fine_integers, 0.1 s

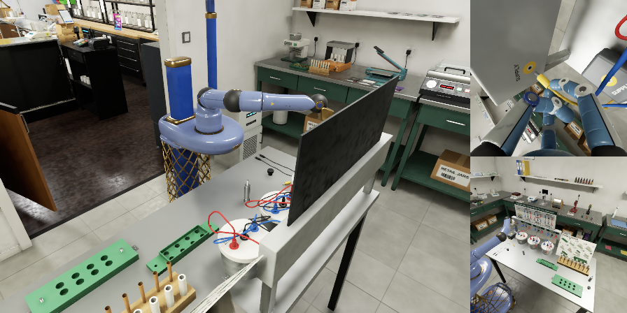R 782 136 207, 61 34 -71, -79 27 -55, 17, tips 0 28 103, 9 5 145, -9 6 145. Base. Camera 1104 -984 794, -56 65 -51, 75 66 2
78154,13633,20700,-15333,18128,-1890,1716,0,2820,10263,947,549,14462,-903,555,14483,0,0,0

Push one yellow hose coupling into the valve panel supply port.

79059,13454,20976,-15208,18127,-2003,219,0,2809,10187,-12,532,14028,-22,470,14090,5,-2,-1
